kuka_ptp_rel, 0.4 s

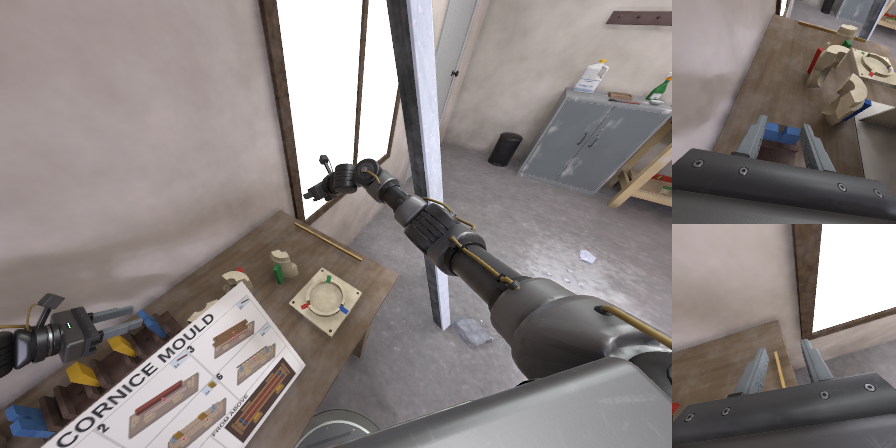R joints 64 11 -43 49 -44 -26 -130, 815 -86 184, 65 44 -62, 57 -82 0, 46. L joints 75 82 -110 103 -12 17 -118, 486 432 117, 51 -59 -63, -76 -65 0, 46. Torso joints 832. Base. Camera 130 -18 682, 70 -16 -69, -23 -97 0

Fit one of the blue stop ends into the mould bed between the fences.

R: PTP_REL {A1 -0.20, A2 0.11, A3 0.00, A4 0.35, A5 0.07, A6 -0.09, A7 0.05}
L: PTP_REL {A1 -1.66, A2 -4.00, A3 -4.35, A4 -3.18, A5 6.29, A6 -0.41, A7 0.35}
L: GRIP(89.7)
SET_torso({t1 1.4})
